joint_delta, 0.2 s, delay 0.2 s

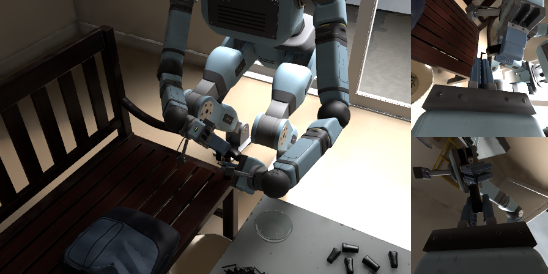R joints 41 -10 -39 65 -99 55 64, 643 216 304, 3 97 -25, -60 -18 -78, 15. L joints 39 22 -19 62 104 -99 -47, 673 249 261, -21 -94 -27, -79 0 61, 3. Torso joints 42. Camera 1482 714 1131, -65 -43 -63, -53 85 -4

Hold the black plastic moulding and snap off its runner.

R499502499506500503508492 L510498497476495497488497
